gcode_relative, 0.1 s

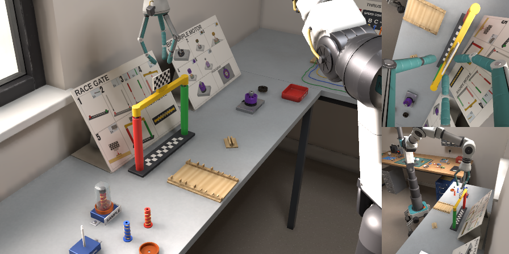R 273 -790 360, -6 12 -99, 57 -81 -13, 40, tips 0 -26 199, 22 13 200, -23 13 199. Base. Camera 631 589 957, -27 -82 -51, -95 31 1

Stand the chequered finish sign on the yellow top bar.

G91 G1 X-12.4 Y13.5 Z5.8 A0.0 B0.0 C0.0 S39.4
